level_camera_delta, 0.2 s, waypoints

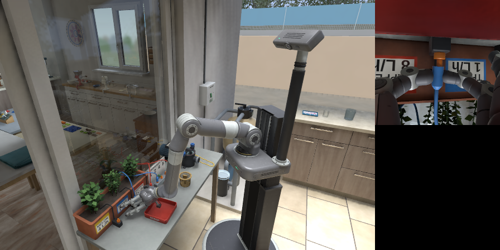R -337 955 1017, -83 49 26, -31 -2 -95, 10, tips 0 -17 155, 30 95 176, 0 16 158, -30 94 176. Base. Camera 1018, 0 41 91, 100 1 0

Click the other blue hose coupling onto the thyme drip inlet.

R503523498501500497490t500522487i500500500m500463474r500500500 B500500500
